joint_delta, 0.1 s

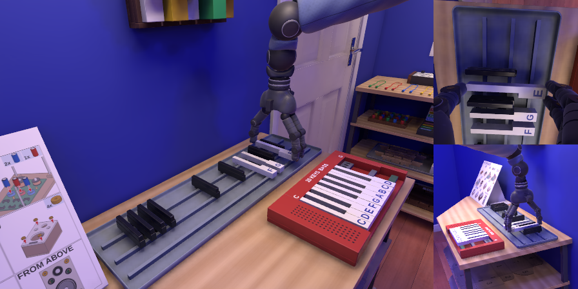R joints 112 33 -127 83 -68 21 -44, 896 -310 55, 0 0 -100, -100 -4 0, 140, tips 0 -81 177, 15 81 179, -15 81 179. Torso joints 577. Base. Camera 442 356 438, 66 -61 -43, -69 -72 -3

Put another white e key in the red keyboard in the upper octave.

R519526508552488489519485t500509502i500493502m500493502 B500500500
